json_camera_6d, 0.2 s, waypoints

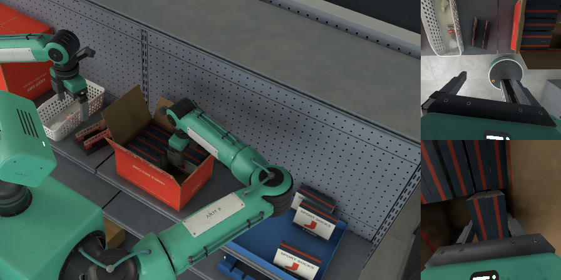R -74 41 1451, 2 57 82, 55 -69 46, 67. L -408 -101 1332, -9 70 71, 72 54 -44, 110. Base. Camera 1182, 9 -70 -71
{"right": {"position": [-0.074, 0.041, 1.451], "rotation": [-0.833, -0.446, 0.327, 0.552, -0.694, 0.462], "gripper": 0.067}, "left": {"position": [-0.408, -0.101, 1.332], "rotation": [0.688, -0.474, 0.550, 0.721, 0.537, -0.439], "gripper": 0.110}, "base": [0.000, 0.000, 0.000]}

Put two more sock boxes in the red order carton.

{"right": {"position": [-0.074, 0.051, 1.466], "rotation": [-0.834, -0.445, 0.327, 0.552, -0.695, 0.461], "gripper": 0.064}, "left": {"position": [-0.408, -0.101, 1.332], "rotation": [0.688, -0.474, 0.549, 0.721, 0.537, -0.438], "gripper": 0.110}, "base": [0.000, 0.000, 0.000]}
